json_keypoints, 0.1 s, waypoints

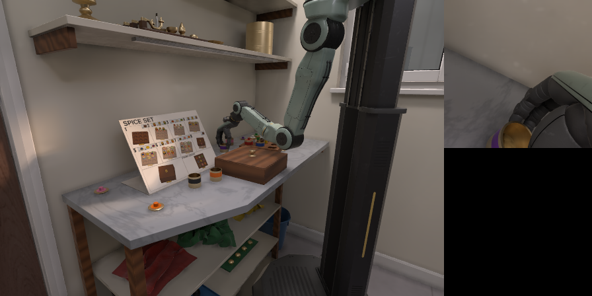R 449 -421 41, 0 0 -100, 63 -78 0, 45, tips 20 23 148, 31 88 150, 8 87 150, -13 48 77. Base. Camera 383 941 402, 6 -96 -27, -100 -6 0
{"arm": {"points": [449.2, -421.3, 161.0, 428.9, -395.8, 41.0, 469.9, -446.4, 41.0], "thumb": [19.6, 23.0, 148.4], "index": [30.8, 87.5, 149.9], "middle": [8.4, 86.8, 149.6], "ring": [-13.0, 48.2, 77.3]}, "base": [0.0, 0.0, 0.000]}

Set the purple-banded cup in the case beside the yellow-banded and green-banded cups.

{"arm": {"points": [448.0, -422.1, 183.8, 432.7, -402.8, 63.7, 464.2, -441.7, 63.9], "thumb": [20.6, 35.0, 147.4], "index": [29.8, 81.5, 148.9], "middle": [8.4, 80.8, 148.6], "ring": [-13.0, 48.2, 73.3]}, "base": [0.1, 0.0, 0.000]}
